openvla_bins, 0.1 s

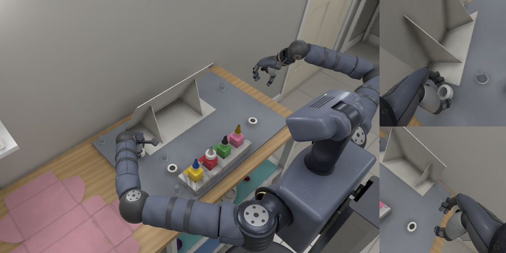R 315 -198 1362, -1 67 74, -74 -50 45, 40, tips 14 19 124, 24 74 125, 6 74 125, -10 40 66, -21 39 59. L -213 106 1356, 0 67 74, -3 74 -67, 33, tips 16 -22 124, 23 -70 125, 6 -71 125, -10 -40 60, -21 -39 55. Base. Camera 1985, 1 -67 -74

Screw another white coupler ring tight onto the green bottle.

128 128 128 128 128 128 104 128 128 128 128 128 128 128 128 128 128 128 128 128 128 128 142 122 120 128 118 118 49 128 128 128 128 128 128 128 128 128 128 128 127 128 128 128 128 128 128
